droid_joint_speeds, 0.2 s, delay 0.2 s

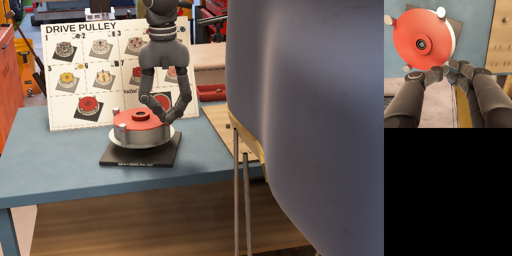R joints 110 -6 -123 113 -51 5 -54, 534 177 119, 1 -1 -100, -19 -98 1, 0, tips 0 -9 175, 15 10 177, -15 5 176. Torso joints 850. Camera -428 410 534, 87 -26 -42, -30 -95 -2

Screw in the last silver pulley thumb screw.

[-0.17, 0.08, 0.17, -0.06, -0.23, -0.05, 1.81, 1.00, 0.000, 0.005, -0.002, 0.000, -0.007, -0.004, 0.000, -0.007, -0.003, 0.003]
